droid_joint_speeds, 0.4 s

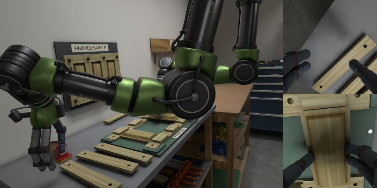R joints -6 -4 107 39 -97 103, 434 -118 38, 0 -1 -100, 0 -100 1, 54, tips 0 -35 145, 12 36 147, -12 36 147. L joints 40 9 101 43 -110 98, 452 440 92, 0 0 -100, 54 -84 0, 64, tips 0 41 146, 12 -40 146, -12 -40 147. Torso joints 716. Base. Camera 3 678 320, 56 -81 -19, -83 -55 -9

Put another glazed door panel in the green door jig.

[0.00, -0.01, -0.07, 0.00, 0.06, -0.05, 0.69, 0.000, 0.000, 0.000, 0.000, 0.000, 0.000, 0.000, 0.000, 0.000, 0.00, 0.00, 0.00, 0.00, 0.00, 0.00, 0.49, 0.000, 0.000, 0.000, 0.000, 0.000, 0.000, 0.000, 0.000, 0.000, 0.000, 0.000, 0.000, 0.000]
